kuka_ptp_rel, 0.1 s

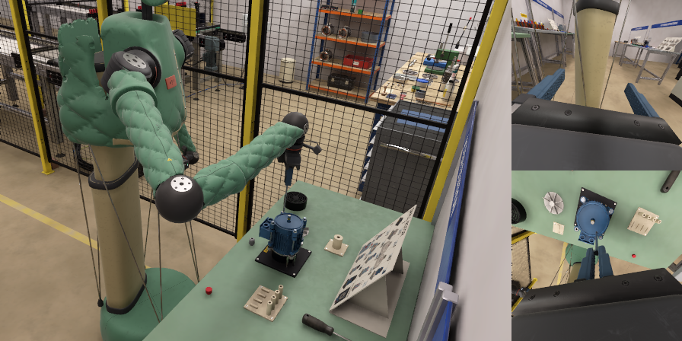R joints 61 53 -67 122 -105 98 -129, 633 -225 352, 0 0 -100, 23 -97 0, 9. L joints -53 50 -14 98 122 -89 29, -27 354 -4, -38 -92 4, -92 37 -10, 110. Torso joints 911. Base. Camera 656 -1449 1036, -10 88 -47, 99 15 7

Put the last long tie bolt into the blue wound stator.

R: PTP_REL {A1 0.73, A2 -1.81, A3 -0.92, A4 -0.18, A5 -0.20, A6 0.35, A7 -6.00}
R: GRIP(0.0)
